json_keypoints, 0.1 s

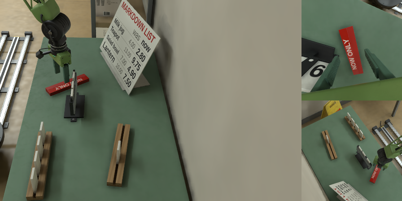R 711 128 65, 0 0 -100, -90 44 0, 72. Base. Camera 1453 -787 937, -25 72 -65, 91 40 9
{"arm": {"points": [711.1, 128.1, 185.1, 752.8, 107.9, 65.2, 670.1, 148.6, 65.0]}, "base": [0.0, 0.0, 0.000]}

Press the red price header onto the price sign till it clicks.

{"arm": {"points": [712.0, 128.8, 185.5, 753.1, 108.1, 65.5, 670.3, 148.7, 65.5]}, "base": [0.1, 0.0, 0.000]}
